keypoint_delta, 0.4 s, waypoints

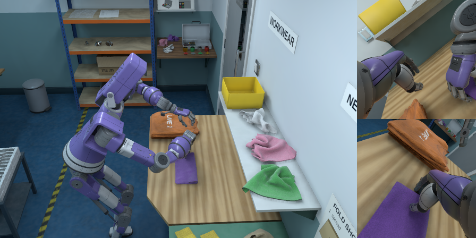R 52 1342 1578, 1 99 -11, -5 11 99, 40, tips 15 19 124, 21 74 125, 4 75 126, -12 75 122. L 77 1184 1693, 41 91 -8, -89 42 18, 31, tips 15 -24 124, 21 -70 125, 4 -69 125, -13 -70 122. Base. Camera 2141, 0 56 83, 100 -1 0

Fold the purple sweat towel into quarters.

R500503500500500504501499495t500500500i500500500m500500500r500500500 L500500500504498499496502501t500501500i500500500m500500500r500501500
